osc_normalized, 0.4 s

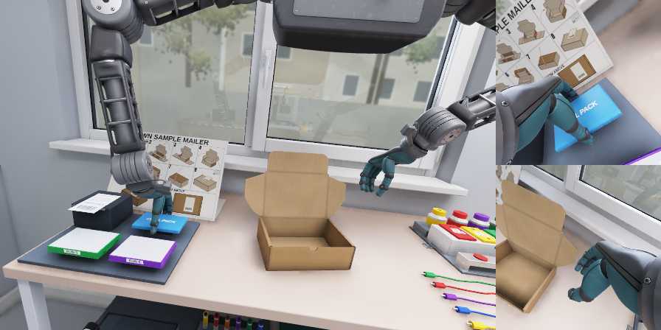R 27 -176 1023, -20 21 -96, 94 31 -13, 40, tips 15 19 125, 21 74 126, 4 75 126, -13 75 122. L -40 435 867, 0 0 -100, -100 -2 0, 78, tips 15 0 126, 21 -93 126, 4 -93 125, -13 -92 121. Base. Camera -611 145 1230, 96 7 -27, 10 -99 9

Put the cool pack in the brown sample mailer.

[0.000, 0.000, 0.000, 0.000, 0.000, 0.000, 0.16, 0.000, 0.000, 0.000, 0.000, 0.000, 0.000, 0.000, 0.000, 0.000, 0.000, 0.000, 0.000, 0.000, 0.000, 0.000, 0.000, 0.000, 0.000, -0.27, 0.000, -0.030, -0.002, 0.000, 0.026, 0.000, 0.000, 0.027, 0.005, 0.002, 0.010, 0.003, 0.000, 0.000, 0.000]
